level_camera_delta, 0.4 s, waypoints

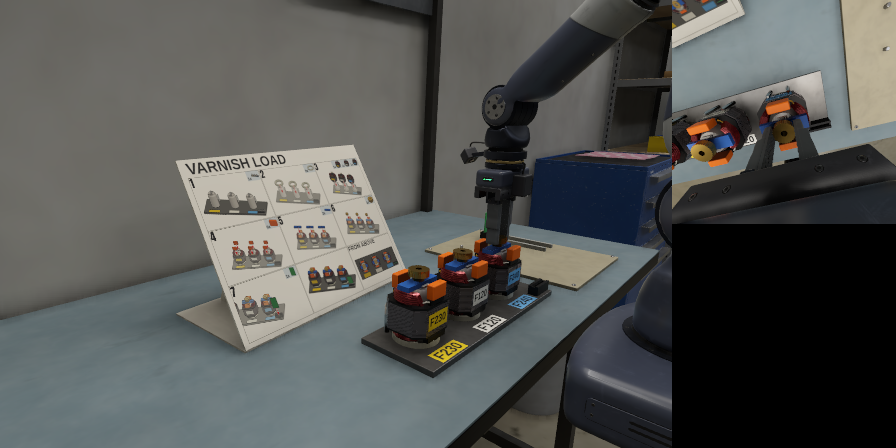R 290 219 780, 0 100 -1, 70 1 71, 29. Base. Camera 331, 0 25 97, 100 0 0

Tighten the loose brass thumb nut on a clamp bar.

R501500500500500500515 B500500500
